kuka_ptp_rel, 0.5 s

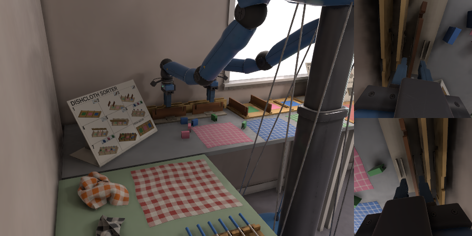R joints -27 44 44 0 -88 -59, 608 56 96, 0 0 -100, 100 -6 0, 27. L joints 12 35 60 0 -96 -105, 625 330 98, 0 0 -100, -100 6 0, 28. Torso joints 741. Base. Camera -789 868 629, 85 -36 -38, -39 -92 0

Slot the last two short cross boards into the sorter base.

R: PTP_REL {A1 0.01, A2 0.60, A3 -2.52, A4 0.00, A5 1.91, A6 -0.01}
L: PTP_REL {A1 -0.01, A2 0.03, A3 -1.38, A4 0.00, A5 1.35, A6 0.01}
